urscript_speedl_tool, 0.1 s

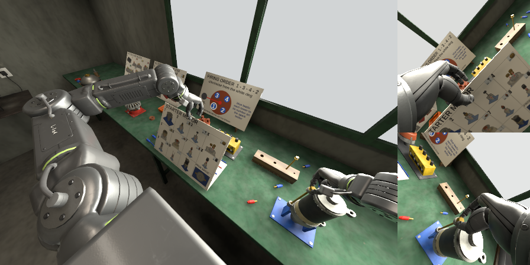R 361 418 171, -1 100 -2, 35 2 93, 1, tips 13 30 104, 13 51 106, 5 37 57, -9 34 52, -17 33 47. L -18 348 454, 0 100 0, -76 0 -65, 33, tips 12 -16 105, 20 -62 105, 5 -63 106, -8 -34 55, -18 -33 50. Base. Camera 665, 0 70 71, 100 0 0

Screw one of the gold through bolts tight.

speedl(in_tool([0.000, 0.000, 0.000, 0.00, 0.01, 2.05]), a=5) # right
rq_move(255) # right
set_thumb([0.000, 0.000, 0.000]) # right
set_index([0.000, 0.000, 0.000]) # right
set_middle([0.000, 0.001, -0.010]) # right
set_ring([0.006, -0.001, -0.012]) # right
set_little([0.000, 0.000, 0.000]) # right
speedl(in_tool([0.000, 0.000, 0.000, 0.00, 0.00, 0.00]), a=5) # left
rq_move(148) # left
set_thumb([0.000, 0.000, 0.000]) # left
set_index([0.000, 0.000, 0.000]) # left
set_middle([0.000, 0.000, 0.000]) # left
set_ring([0.000, 0.000, 0.000]) # left
set_little([0.000, 0.000, 0.000]) # left
set_base([0.000, 0.000, 0.00])
